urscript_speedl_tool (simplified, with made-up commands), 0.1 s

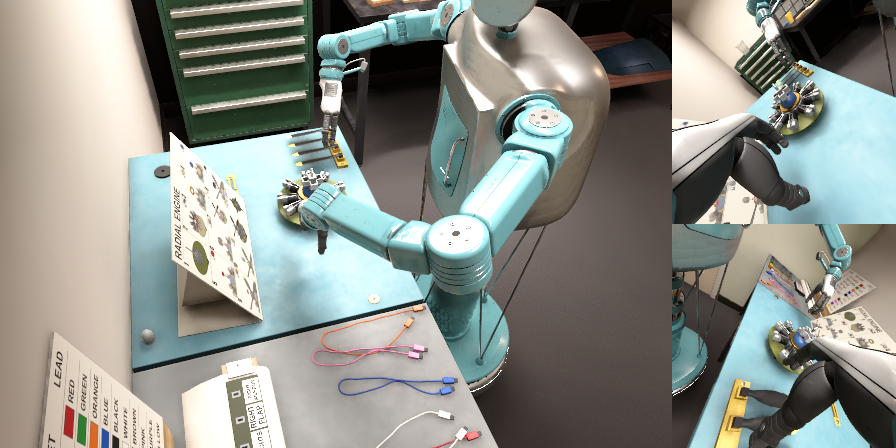R 5 849 1182, 0 100 0, -15 0 -99, 96, tips 15 -12 123, 21 102 126, 4 106 125. L -33 849 775, 0 100 0, 36 0 -93, 63, tips 15 -8 125, 22 -86 126, 4 -85 125. Base. Camera 962, 1 72 69, 100 -2 0

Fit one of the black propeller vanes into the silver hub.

right: speedl(in_tool([0.018, 0.006, 0.045, 0.01, 0.04, -0.35]), a=5)
right: rq_move(28)
right: set_thumb([0.001, 0.076, 0.011])
right: set_index([-0.001, -0.060, 0.008])
right: set_middle([-0.001, -0.062, 0.000])
left: speedl(in_tool([0.000, 0.000, 0.000, 0.00, 0.00, 0.00]), a=5)
left: rq_move(88)
left: set_thumb([0.000, 0.000, 0.000])
left: set_index([0.000, 0.000, 0.000])
left: set_middle([0.000, 0.000, 0.000])
set_base([0.000, 0.000, 0.00])
